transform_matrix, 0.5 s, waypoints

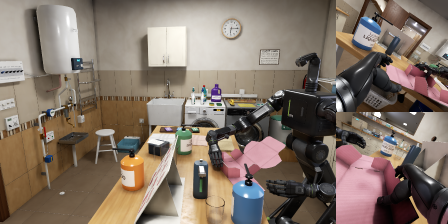R 547 -3 894, -12 50 -86, 39 82 42, 85, tips 30 -5 123, 21 95 125, 4 95 125, -13 96 121, -27 94 107. L 376 273 918, 44 -87 -21, -89 -39 -24, 78, tips 15 0 125, 21 -93 125, 4 -94 125, -12 -94 121, -27 -93 108. Base. Camera 1082 1211 1537, -16 -96 -23, -99 17 -1
right matrix: -0.915 0.385 -0.120 0.547 0.281 0.821 0.497 -0.003 0.290 0.421 -0.859 0.894; gripper: 0.085; thumb: 0.030 -0.005 0.123; index: 0.021 0.095 0.125; middle: 0.004 0.095 0.125; ring: -0.013 0.096 0.121; little: -0.027 0.094 0.107
left matrix: -0.131 -0.888 0.441 0.376 -0.296 -0.389 -0.872 0.273 0.946 -0.245 -0.212 0.918; gripper: 0.078; thumb: 0.015 0.000 0.125; index: 0.021 -0.093 0.125; middle: 0.004 -0.094 0.125; ring: -0.012 -0.094 0.121; little: -0.027 -0.093 0.108
base: 0.000 0.000 0.000

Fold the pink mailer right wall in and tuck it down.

right matrix: -0.931 0.344 -0.119 0.541 0.236 0.820 0.522 0.001 0.277 0.458 -0.845 0.879; gripper: 0.081; thumb: 0.015 -0.001 0.124; little: -0.028 0.097 0.106
left matrix: -0.149 -0.773 0.616 0.362 -0.074 -0.613 -0.787 0.253 0.986 -0.163 0.034 0.839; gripper: 0.079; thumb: 0.015 0.000 0.124; index: 0.021 -0.094 0.125
